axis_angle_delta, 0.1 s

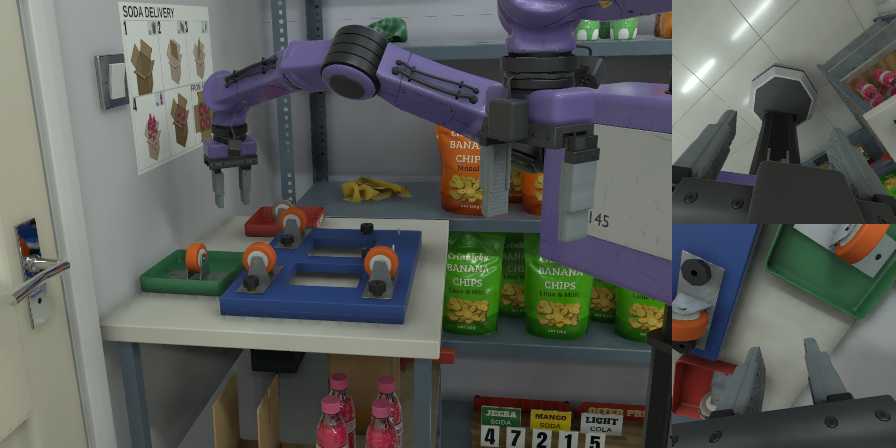R 390 -733 124, -1 -13 -99, 100 -7 0, 41. L 356 47 265, 0 0 -100, 0 -100 0, 94. Base. Camera 822 514 447, -45 -85 -28, -88 48 -3

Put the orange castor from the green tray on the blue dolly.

right position: 5.0 3.8 0.0; rotation: 0.19 -0.05 -0.98 15.5
left position: 0.0 0.0 0.0
base: 0.0 0.0 0.0
